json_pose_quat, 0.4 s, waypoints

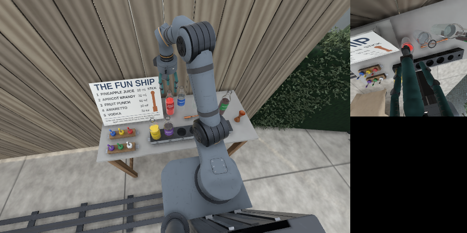R 585 109 257, -1 0 -100, 46 -89 0, 70. Camera 9 158 839, 54 -8 -84, -15 -99 0
{"arm": {"position": [0.585, 0.109, 0.257], "rotation": [0.001, 0.971, 0.239, -0.004], "gripper": 0.070}}

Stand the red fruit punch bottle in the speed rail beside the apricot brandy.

{"arm": {"position": [0.585, 0.108, 0.246], "rotation": [-0.002, 0.971, 0.239, 0.001], "gripper": 0.030}}
